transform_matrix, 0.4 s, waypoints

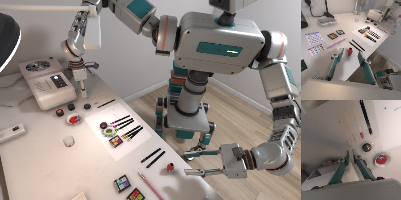R 283 -679 52, 0 0 -100, 82 57 0, 15. L 638 -132 87, -8 -86 -50, -100 9 0, 56. Camera 923 -325 633, -75 3 -66, -7 99 11
right matrix: -0.570 0.822 0.003 0.283 0.822 0.570 -0.003 -0.679 -0.004 0.001 -1.000 0.052; gripper: 0.015
left matrix: -0.043 -0.996 -0.077 0.638 -0.498 0.088 -0.863 -0.132 0.866 0.001 -0.500 0.087; gripper: 0.056

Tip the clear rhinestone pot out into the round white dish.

right matrix: -0.576 0.817 0.003 0.234 0.817 0.576 0.000 -0.704 -0.001 0.003 -1.000 0.028
left matrix: -0.042 -0.996 -0.076 0.638 -0.499 0.087 -0.862 -0.133 0.866 0.001 -0.500 0.087
